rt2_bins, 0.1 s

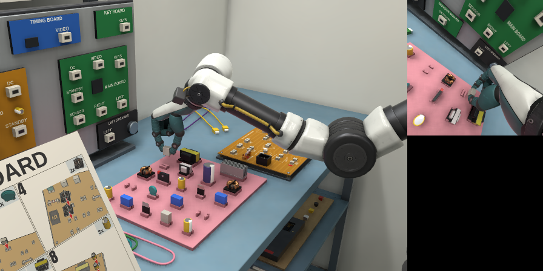R 674 -291 61, 1 0 -100, 95 -32 1, 5, tips 15 32 124, 16 59 126, 6 44 66, -10 40 58, -21 40 53. Base. Camera 420 589 489, 17 -90 -40, -98 -20 3

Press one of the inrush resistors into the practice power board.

0 122 122 130 128 128 141 255 128 128 128 128 128 128 128 128 128 128 128 128 128 128 127 128 128 128
